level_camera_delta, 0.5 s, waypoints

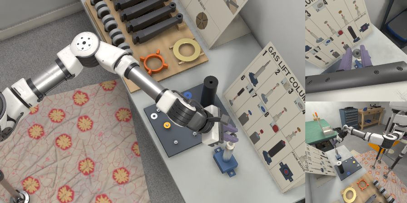R 232 1442 624, 74 67 -2, -3 0 -100, 22. Base. Camera 1682, -1 89 46, 100 1 0

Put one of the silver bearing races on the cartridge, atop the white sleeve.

R501517500500500500479 B500500500
